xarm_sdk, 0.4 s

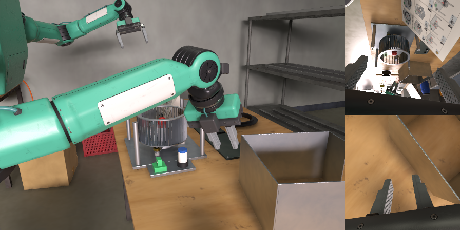R 652 -473 188, 43 20 -88, 72 -66 21, 32. L 575 335 384, 14 -59 -79, 99 1 16, 110. Base. Camera 385 -984 439, 26 92 -30, 96 -28 -3
right.set_servo_cartesian([651.7, -473.3, 188.4, 166.8, -25.2, 53.4])
right.set_gripper_position(246)
left.set_servo_cartesian([574.9, 335.4, 384.0, 168.4, 35.8, 83.8])
left.set_gripper_position(850)
base.move(0.0, 0.0, 0.0)

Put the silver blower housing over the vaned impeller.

right.set_servo_cartesian([685.0, -476.8, 187.6, 171.7, -13.2, 63.0])
left.set_servo_cartesian([574.7, 335.5, 384.1, 168.3, 35.8, 83.8])
base.move(0.0, -0.1, 0.0)
